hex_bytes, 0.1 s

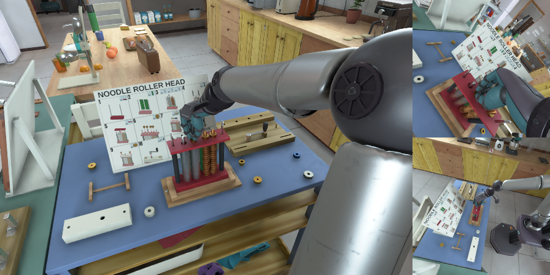R -50 430 565, -3 100 6, -69 -6 72, 2, tips 16 39 123, 21 57 125, 4 55 123, -13 52 122, -28 54 109. Base. Camera 645, -2 61 79, 100 3 0

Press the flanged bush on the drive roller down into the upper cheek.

7FF8047B5800800800F3B7F47E67FF7F581A7FF7FE8217FE80081B8007FE821800800800800
